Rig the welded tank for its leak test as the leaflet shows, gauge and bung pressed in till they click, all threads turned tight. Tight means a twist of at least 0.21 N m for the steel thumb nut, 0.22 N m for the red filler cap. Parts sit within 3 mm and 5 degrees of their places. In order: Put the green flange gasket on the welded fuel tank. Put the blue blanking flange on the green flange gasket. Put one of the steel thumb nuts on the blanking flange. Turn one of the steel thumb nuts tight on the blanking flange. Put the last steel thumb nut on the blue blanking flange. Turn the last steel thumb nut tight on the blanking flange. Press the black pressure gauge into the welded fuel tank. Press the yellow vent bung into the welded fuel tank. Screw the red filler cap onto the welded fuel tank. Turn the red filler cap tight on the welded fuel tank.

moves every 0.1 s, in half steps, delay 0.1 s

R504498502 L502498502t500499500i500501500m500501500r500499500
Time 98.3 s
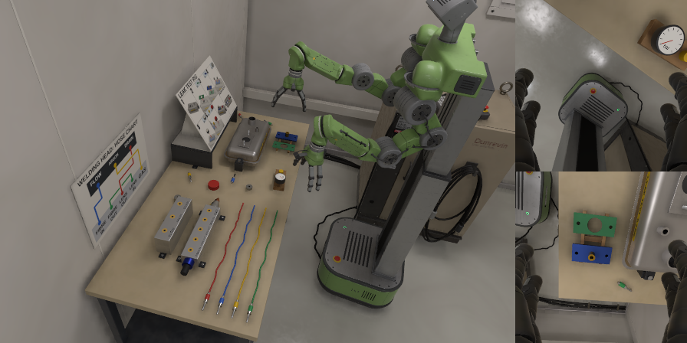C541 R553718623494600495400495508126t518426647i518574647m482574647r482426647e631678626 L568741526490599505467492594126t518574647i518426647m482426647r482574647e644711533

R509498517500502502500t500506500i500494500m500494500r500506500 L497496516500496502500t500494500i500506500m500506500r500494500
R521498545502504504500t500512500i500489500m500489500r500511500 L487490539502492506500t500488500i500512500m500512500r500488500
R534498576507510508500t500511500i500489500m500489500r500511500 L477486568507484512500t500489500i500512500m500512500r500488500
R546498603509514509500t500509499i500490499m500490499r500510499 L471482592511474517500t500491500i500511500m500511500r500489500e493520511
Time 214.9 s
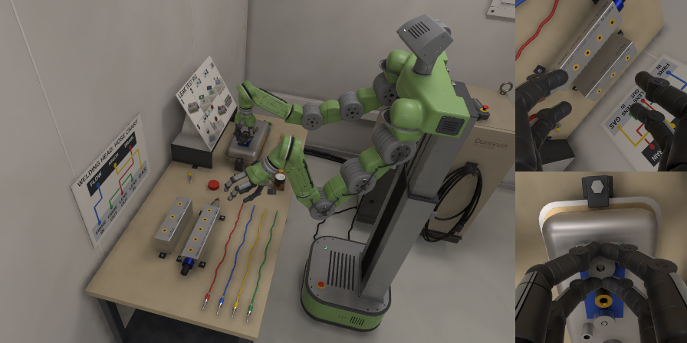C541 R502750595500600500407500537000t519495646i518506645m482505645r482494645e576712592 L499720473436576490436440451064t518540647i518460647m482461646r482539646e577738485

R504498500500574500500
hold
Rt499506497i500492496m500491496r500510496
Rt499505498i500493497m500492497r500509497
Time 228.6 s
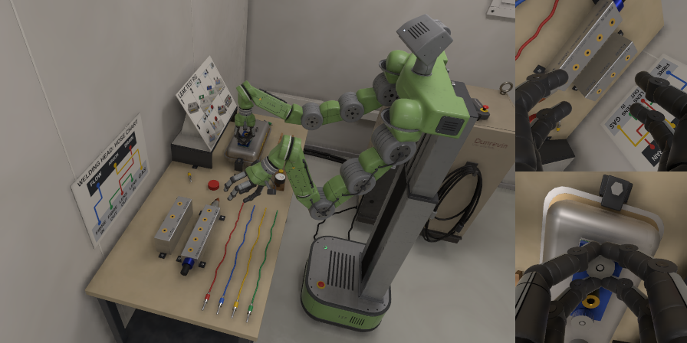C541 R502751595500600500400500505000t519493646i518506646m482505646r482494646e576711592 L498720473436576490436440451064t518540647i518460647m482461646r482539646e577738485

R504498502498620500500
R504498502500610500500r500512494
R504498500500570500500
R502498500500528502500
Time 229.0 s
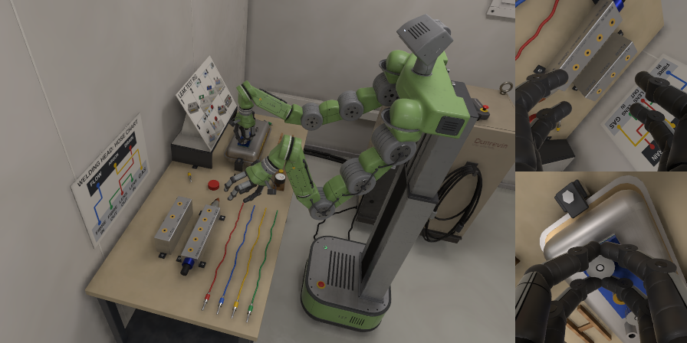C541 R502751595500600500434500575000t519493646i518506646m482505646r482495646e576712592 L499720473436576490436440451064t518540647i518460647m482461646r482539646e577738485

hold
R502498500500500500500
hold
hold
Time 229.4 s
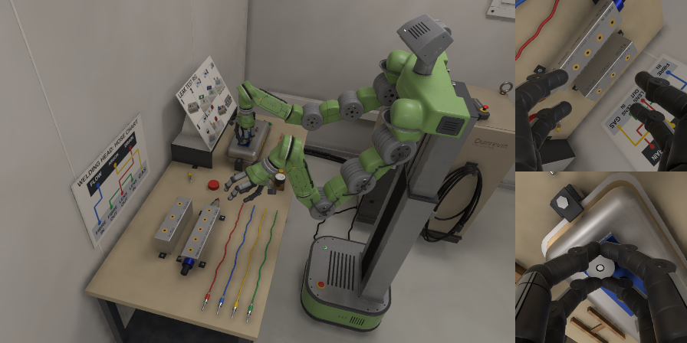C541 R502751595500600500438500579000t519493646i518506646m482506646r482495646e576712592 L499720473436576490436440451064t518540647i518460647m482461646r482539646e577738485

R504498500500500500500
hold
hold
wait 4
Rm500490495r500511494
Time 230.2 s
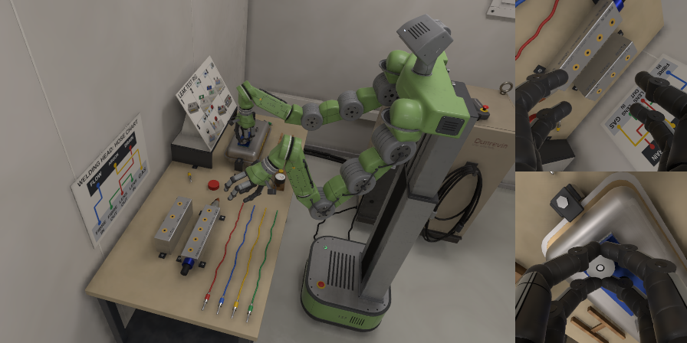C541 R502751595500600500439500579000t519493646i518506646m482506646r482495646e576712592 L499720473436576490436440451064t518540647i518460647m482461646r482539646e577738485

Rt499508496i500487494
R504498500500498500500t499506497i500490495m500492496r500508496
R502498502500494500500t499500499i500498498m500501498r500499499
R502496502500490500500t499493500i500506500m500509500r500490500
R502494500500490500500t499492501i500508501m500512501r500489501
R504490500500466502500t499492501i500509501m500511502r500490501
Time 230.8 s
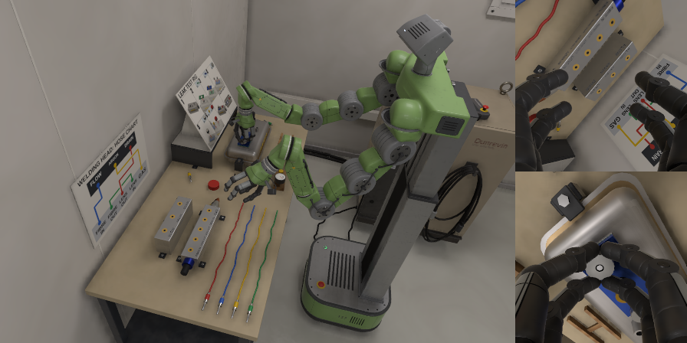C541 R502751595500600500434500575007t519488646i518510646m482512645r482488645e576712592 L498720473436576490436440451064t518540647i518460647m482461646r482539646e577738485

R504488500498426500500m500508502r500493502
R506490500500396500500t500499500i500502500m500502501r500497501
R504492502500386500500m500499500r500501500
R504498502500386500500
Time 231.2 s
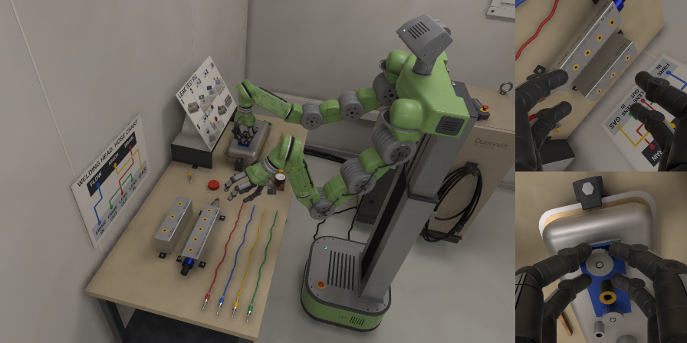C541 R502749594500600500405500531016t518484647i518516647m482518647r482482647e576711592 L498720473436576490436440451064t518540647i518460647m482461646r482539646e577738485

R504498502500386500500m500498500
R506498500500386500500r500502500
R504496500500386500500m500498500
R504498500500386500500
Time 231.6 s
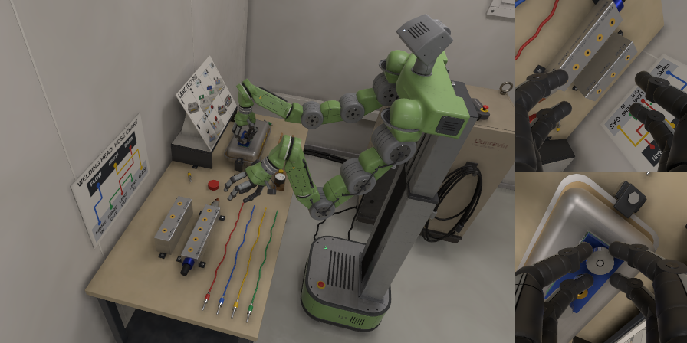C541 R502749594500600500413500451015t518484647i518516647m482516647r482484647e576710592 L498720473436576490436440451064t518540647i518460647m482461646r482539646e577738485

R504498504500386500500
R504500502500386500500
R504498502500386500500
R504500500500386500500
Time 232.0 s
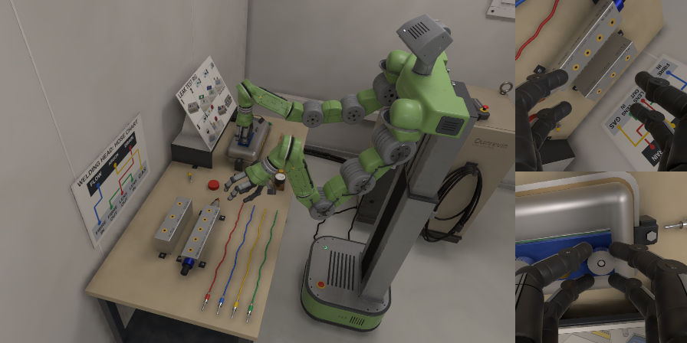C541 R502749595500600500476500403015t518484647i518516647m482515647r482485647e577708592 L498720473436576490436440451064t518540647i518460647m482461646r482539646e577738485

R504502500500386500500
R504506500500386500500
R504508502500388500500
R504506502500416500500
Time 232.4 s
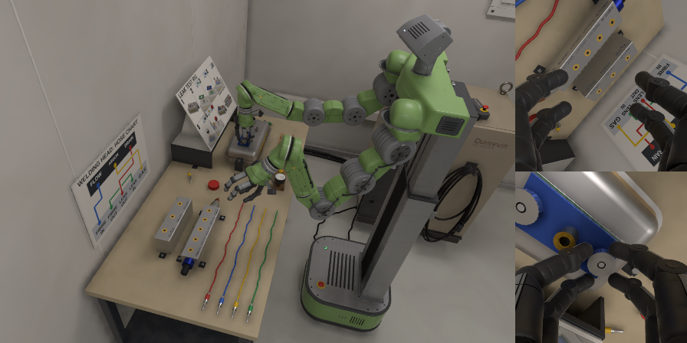C541 R502750594501600500555500416014t518485646i518516647m482515647r482485647e577706592 L499720473436576490436440451064t518540647i518460647m482461646r482539646e577738485

R502502502500460500500
hold
R504498502500498502500
R504496500500500502500
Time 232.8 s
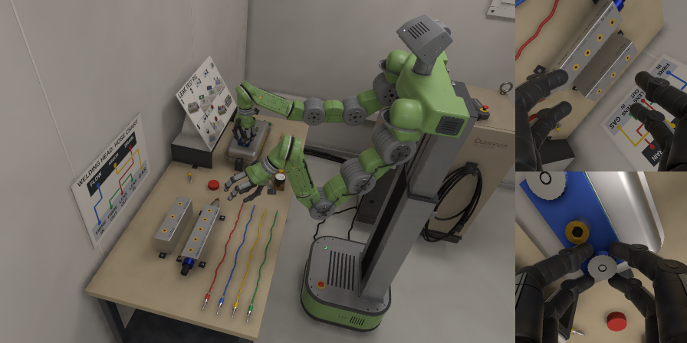C541 R502751595500600500576500435015t518485646i518516647m482515647r482485647e578705592 L498720473436576490436440451064t518540647i518460647m482461646r482539646e577738485

Rm500499500r500501500
R504498500500502500500t500505500i500495500m500495500r500505500
R506500502500506500500
R504498502500534500500t500505500i500495500m500495500r500505500
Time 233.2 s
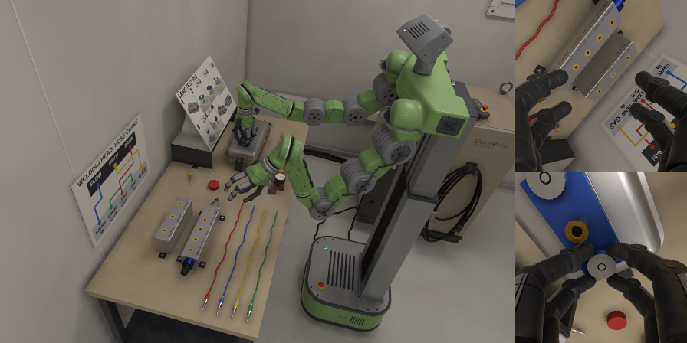C541 R502751594500600500575500434011t518487647i518514647m482513647r482487647e578706592 L499720473436576490436440451064t518540647i518460647m482461646r482539646e577738485

R504498502500572500500t500499500i500495500m500494500r500506500
R504498502500600500500i500495500m500494500
R504498500500608500500i500494500m500494499r500506500
R504498502500610500500t500503499i500497498r500504498
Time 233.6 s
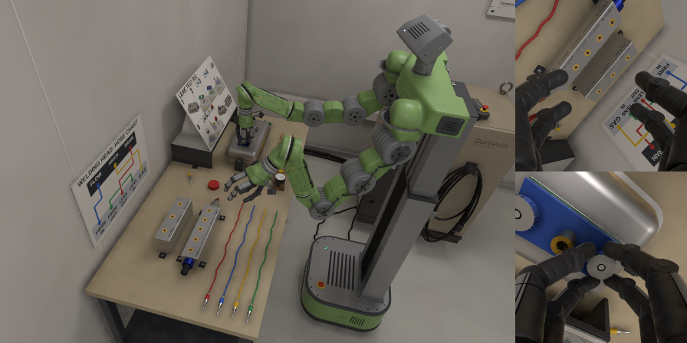C541 R503751594500600500531500405006t518487647i518509647m482509648r482491648e577707592 L499720473436576490436440451064t518540647i518460647m482461646r482539646e577738485

R504500502500608500500t500507498i500493496m500491495r500509495
R504500502500610500500t500510497i500488494m500486493r500513493
R504498502500610500500t500508497i500487494m500485493r500514493
R504496502500608500500t500507497i500486494r500514494
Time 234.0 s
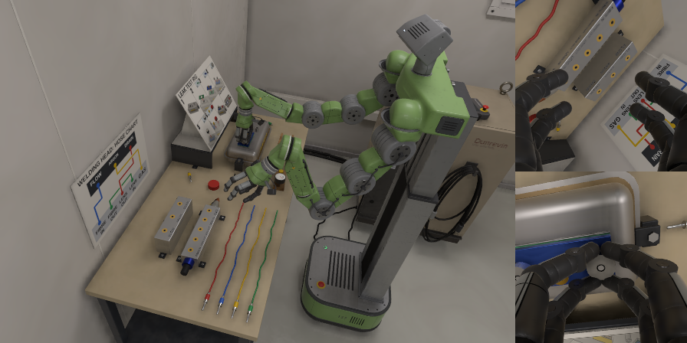C541 R502751594501600500455501411000t518492646i518507646m482507647r482493646e577709592 L498720473436576490436440451064t518540647i518460647m482461646r482539646e577738485

R504496502500608502500t500507497m500486493
R504498502500610502500i500488495r500512495
R504498502498610502500t500508496r500510495
R504496502498582500500t500507497i500490495m500488495r500509496
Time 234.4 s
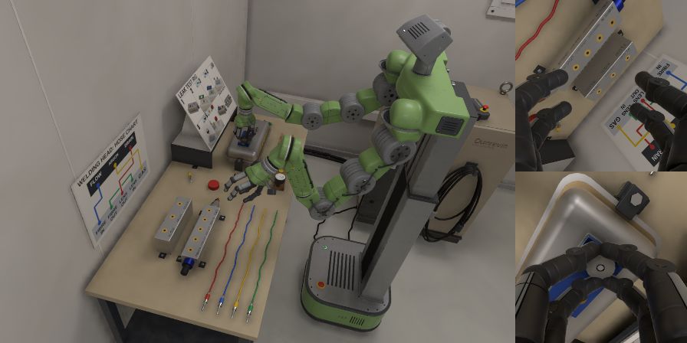C541 R502751594500600500405500469000t519492646i518506646m482506646r482495646e576711592 L498720473436576490436440451064t518540647i518460647m482461646r482539646e577738485

R504496502500538500500t499508496i500488494m500487494r500510495
R504498500500510500500t499506497i500490495m500489495r500509496
Rt499505498i500492496m500492496r500507497
hold
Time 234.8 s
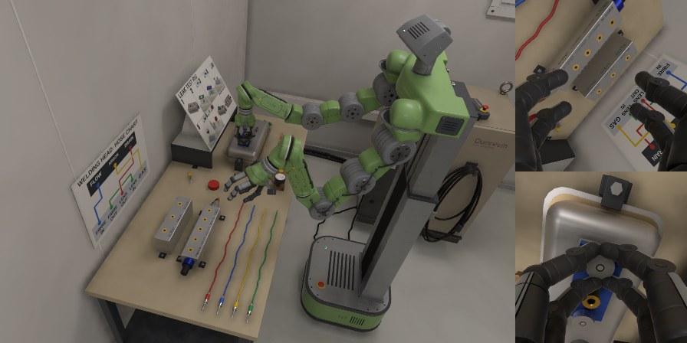C541 R502751595500600500400500495000t519492646i518506646m482506646r482495646e576711592 L498720473436576490436440451064t518540647i518460647m482461646r482539646e577738485

Rm500491496
hold
hold
R506496500
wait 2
Rt499506498i500490496m500489495r500508497
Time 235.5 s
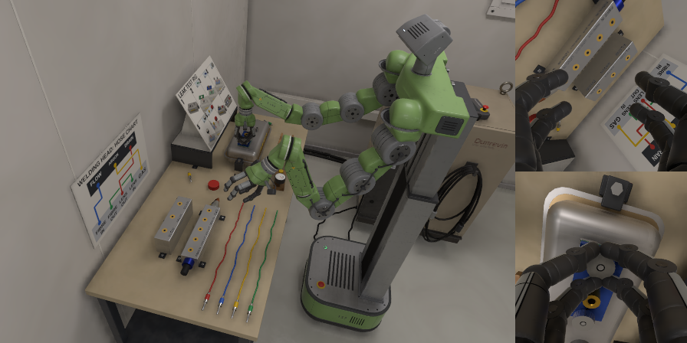C541 R502751595500600500400500495000t519492646i518507646m482506647r482495646e576711592 L498720473436576490436440451064t518540647i518460647m482461646r482539646e577738485

Rt499505498i500491496m500490496r500507497
Rt500503498i500494497m500493497r500505498
R504494500500496500500t500501499i500498499m500498499r500501499
R504492500500494500500t500499500i500501500m500501500r500499500
R504492500500492500500t500499500i500501500m500501500r500499500
R506490500500482502500t500498500i500502500m500502500r500499500
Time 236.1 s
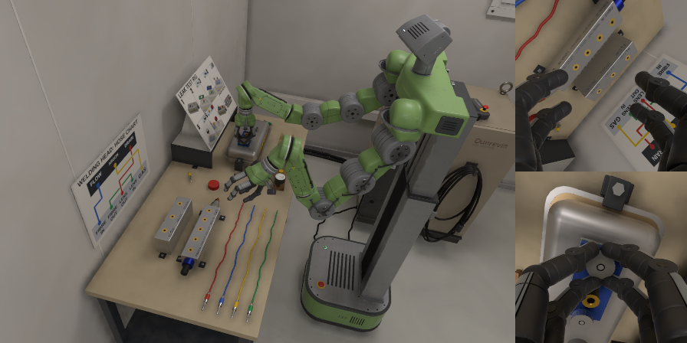C541 R502751595501600500400501492002t519491646i518508647m482508647r482493647e576711592 L498720473436576490436440451064t518540647i518460647m482461646r482539646e577738485

R504488500500448502500t500497500m500502500r500498500
R504488500500412500500t500494500i500505499m500507499r500493499
R504492500500394500500t499493500i500505499m500508499r500492499
R504496500500390500500t499495501m500508500
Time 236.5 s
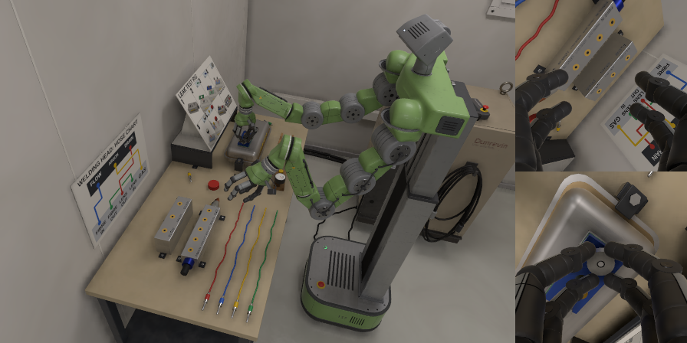C541 R503749594500600500413500450010t519486646i518512646m482512647r482489646e576710592 L499720473436576490436440451064t518540647i518460647m482461646r482539646e577738485

R504500502500390500500t500500501m500503500r500497500
R504498502500390500500m500499500
R504498502500390500500i500500501r500501501
R504498500500390500500
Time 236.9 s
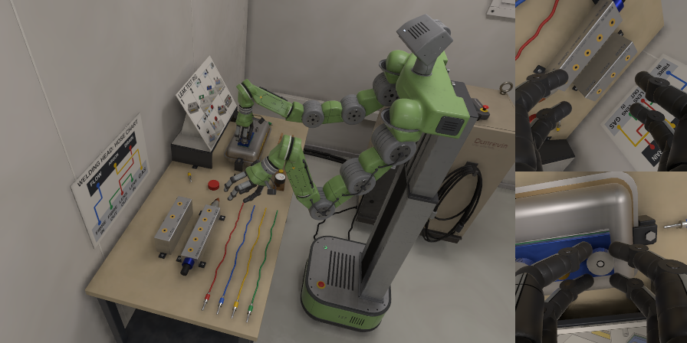C541 R502749594500600500475500403015t519485647i518515646m482516646r482484646e577708592 L498720473436576490436440451064t518540647i518460647m482461646r482539646e577738485

R504498500500390500500
R504498500500392500500
R504502502500392500500
R504502502500390500500
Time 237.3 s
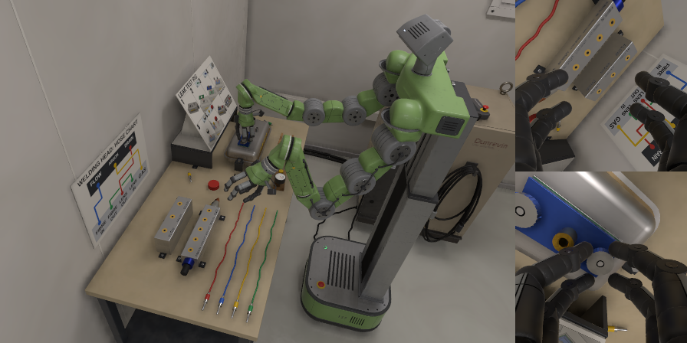C541 R503749594501600500551500414015t519485647i518515647m482515646r482485647e577706592 L499720473436576490436440451064t518540647i518460647m482461646r482539646e577738485

R504504502500390500500
R504504500500400502500
R504502500500438502500
hold
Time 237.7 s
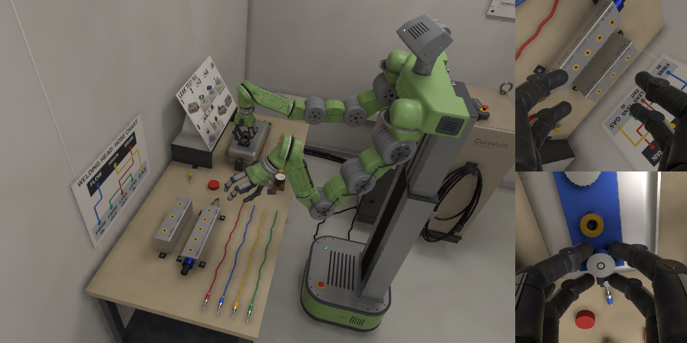C541 R503750594500600500595500470015t519485647i518515647m482515646r482485647e578704592 L498720473436576490436440451064t518540647i518460647m482461646r482539646e577738485

hold
R504500502500500500500
hold
Rt500504500i500496500m500497501r500504500
R504498502500504500500t500506500i500494500m500496501r500506500
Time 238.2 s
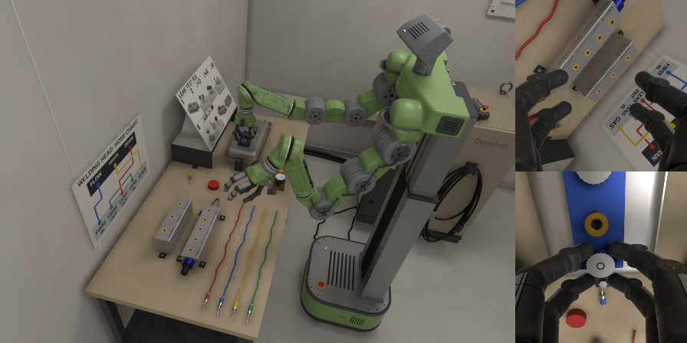C541 R503750594500600500596500474015t519485647i518515647m482515646r482485647e578704592 L498720473436576490436440451064t518540647i518460647m482461646r482539646e577738485

R504498500500506500500i500494500m500495500r500506500
R504500500500506500500t500501499i500494499m500494499r500506499
R504500500500506500500t500500499i500494499m500496499r500501499
R504498500500506500500t500506498i500494498m500495498r500506498
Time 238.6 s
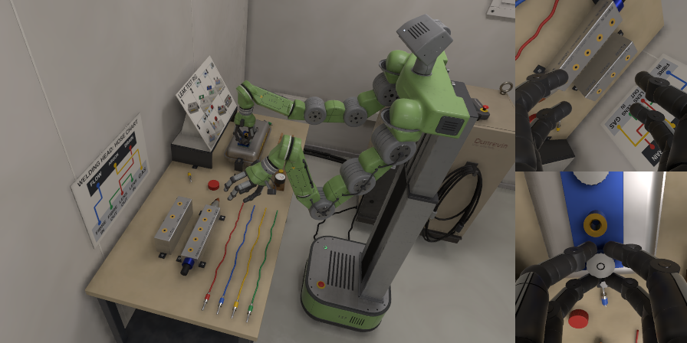C541 R503750594500600500595500470006t519488647i518510647m482511647r482490647e578704591 L498720473436576490436440451064t518540647i518460647m482461646r482539646e577738485

R504498502500512500500t500510497i500491496m500490496r500511495
R502498502500538500500t500510496i500491495m500490495r500513494
R502498500500564500500i500490495m500490495r500512495
R504498500500576500500t499506497i500490495m500490495r500511495
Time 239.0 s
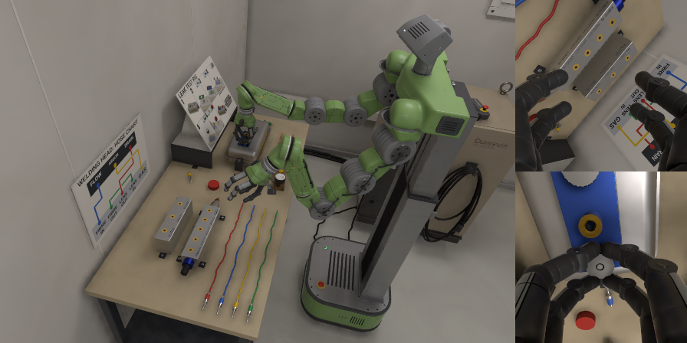C541 R503751594501600500588500452000t519493645i518507646m482507645r482493646e578705591 L498720473436576490436440451064t518540647i518460647m482461646r482539646e577738485

R504496500500578502500t499507497i500488495m500489495r500512495
R504496502500578502500t499508497i500487494m500488495r500513494
R504496500500580500500
R504496500500580500500
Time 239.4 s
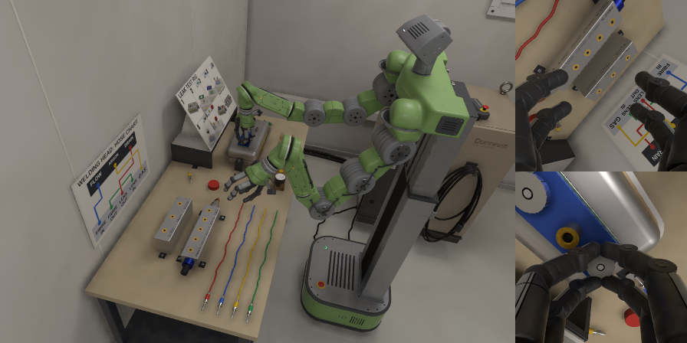C541 R503751594500600500555500417000t519493645i518506646m482507645r482494646e578707591 L498720473436576490436440451064t518540647i518460647m482461646r482539646e577738485

R504496502500576500500t500508496m500488494r500513494
R504496502500566500500
R504496502500556500500t499506497i500490495m500490495r500511495
R504496502500550500500t499504499i500492497m500492497r500509497
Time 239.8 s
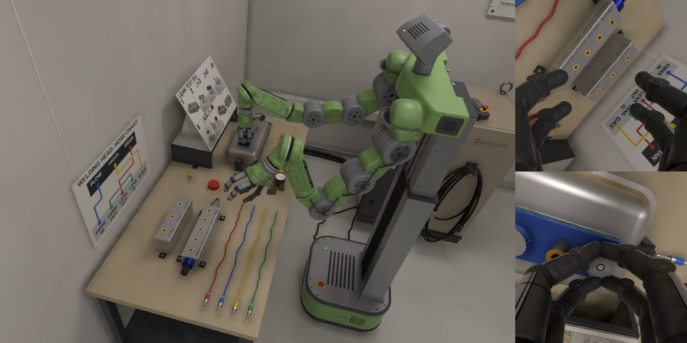C541 R503751594501600500505500400000t519495645i518505645m482506645r482494646e577708591 L498720473436576490436440451064t518540647i518460647m482461646r482539646e577738485

R504496502500550500500
R504496502500550500500r500509496
R504496500500548500500t499505498i500491496m500490496r500510496
R506496500500548500500
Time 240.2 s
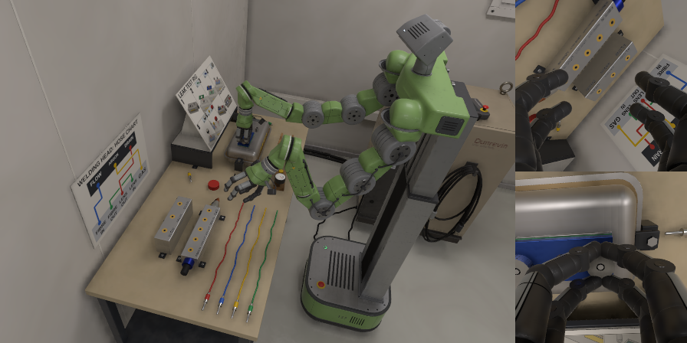C541 R503751594501600500469501405000t519495646i518505646m482507646r482494646e577709592 L498720473436576490436440451064t518540647i518460647m482461646r482539646e577738485

R506496502500550502500
R506496502498550502500t499506497i500491495m500489495r500511495
R506496500498550500500i500491496m500490496r500509496
R504496500500550500500t499507497i500490495m500488495r500510495
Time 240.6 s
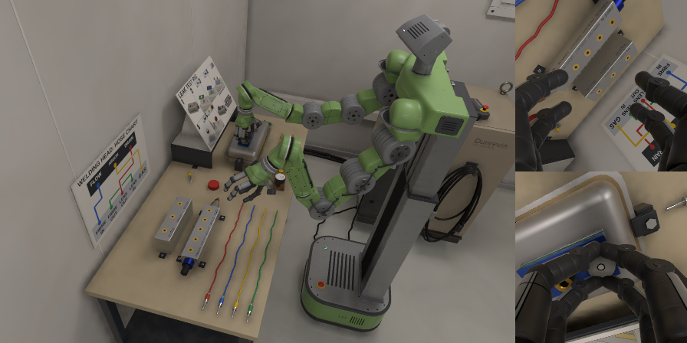C541 R503751594500600500438500422000t519494646i518505646m482507646r482496646e577710592 L498720473436576490436440451064t518540647i518460647m482461646r482539646e577738485

R504496500500548500500t499508496i500488494m500487494r500511494
R504496500500548500500t499509495i500488493m500485493r500512493
R504496500500550500500i500488494
R504496500500552500500
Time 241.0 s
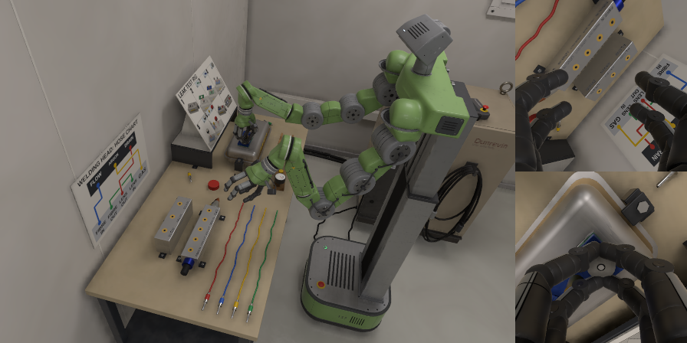C541 R503751594500600500412500452000t519494646i518503645m482507646r482497645e577711592 L498720473436576490436440451064t518540647i518460647m482461646r482539646e577738485

R506496500500546500500r500511494
R506496500500528500500
hold
hold
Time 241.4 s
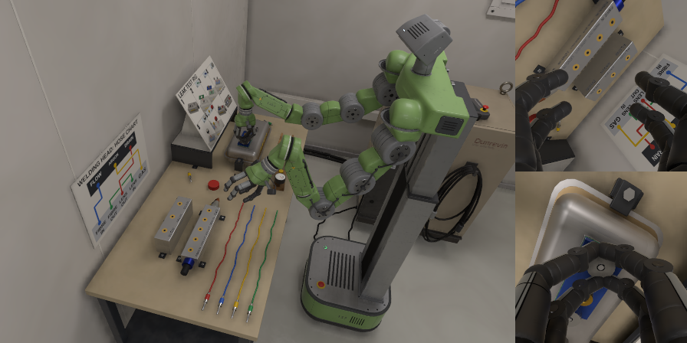C541 R502751594500600500403500475000t519493646i518503645m482507646r482497645e576711592 L498720473436576490436440451064t518540647i518460647m482461646r482539646e577738485

Rt500510496i500490495m500486494
R506496500500498500500t500505498i500495497m500493497r500505497
R506496500500494500500t500499500i500501500m500499500r500499500
R506496500500492500500m500501500
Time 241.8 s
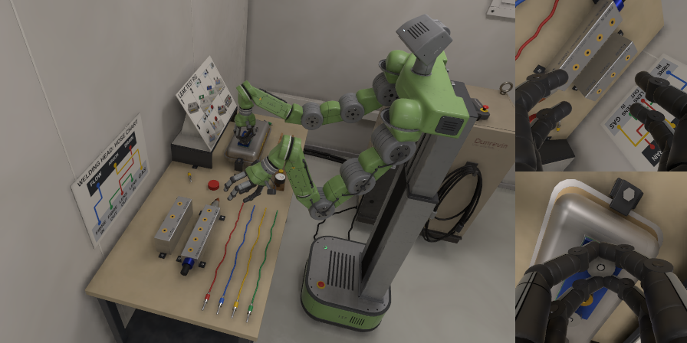C541 R503751594500600500404500473000t519494646i518503645m482507646r482497646e576711592 L498720473436576490436440451064t518540647i518460647m482461646r482539646e577738485

R504494500500490500500t500498500i500502500m500501500r500498500
R504492500500490500500t500498500i500503500m500502500r500497500
R506490500500490500500t500496500i500504500m500503500r500496500
Rt499491500i500511500m500508500r500489500
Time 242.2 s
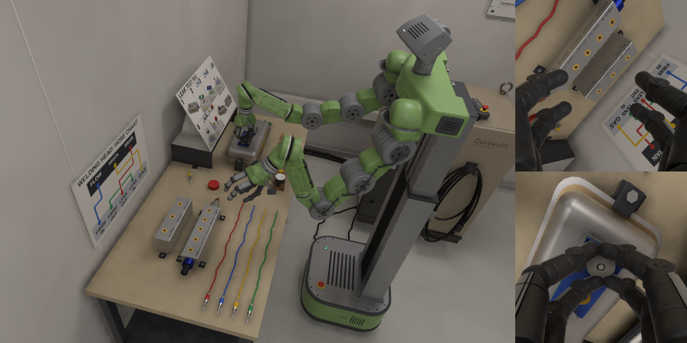C541 R503750594501600500406501466000t519490646i518506646m482509646r482495646e576711592 L498720473436576490436440451064t518540647i518460647m482461646r482539646e577738485

R504492500500498502500t499493500i500513500m500509500r500486500
Rt499497501i500512501m500508500r500486501
Ri500505501m500502500r500494501
Ri500500501r500500501
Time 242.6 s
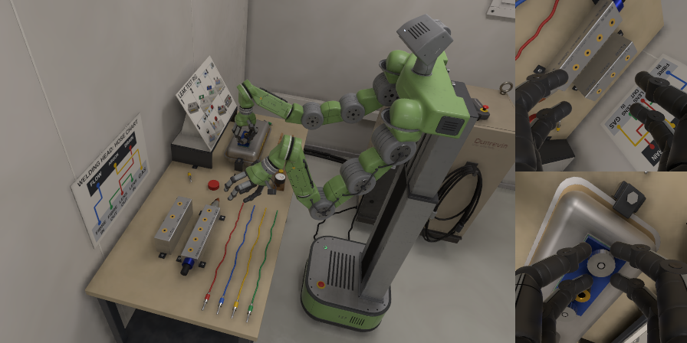C541 R503749594500600500406500465018t518484646i518518646m482518646r482481646e577711592 L499720473436576490436440451064t518540647i518460647m482461646r482539646e577738485

Ri500498500m500498500r500503500
Ri500498500r500503500
R504500502
Ri500499500
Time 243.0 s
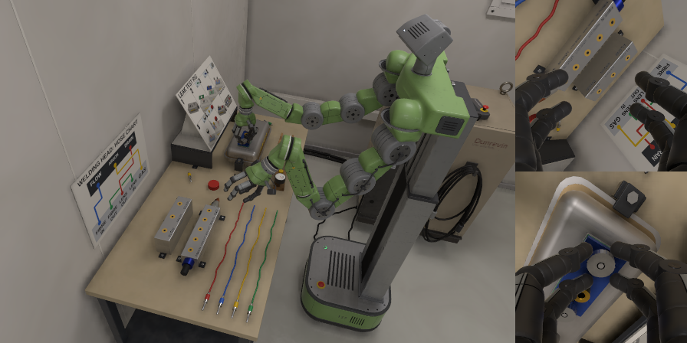C541 R503750594500600500406500465016t518485647i518517646m482516646r482484646e577711592 L498720473436576490436440451064t518540647i518460647m482461646r482539646e577738485

R504498502
hold
hold
R504486502t500494499i500505500m500505500r500495500
R506474498t500489499i500511500m500511500r500489500
